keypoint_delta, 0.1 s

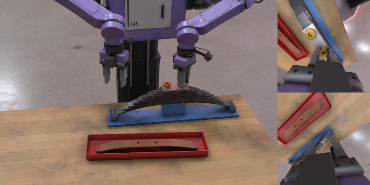R -82 666 1101, 0 100 1, -92 0 38, 54. L 180 729 1198, 0 100 0, 57 0 82, 27. Base. Camera 894, 0 55 84, 100 0 0

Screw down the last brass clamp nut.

R500500500 L501501501492500467507500532 B500500500
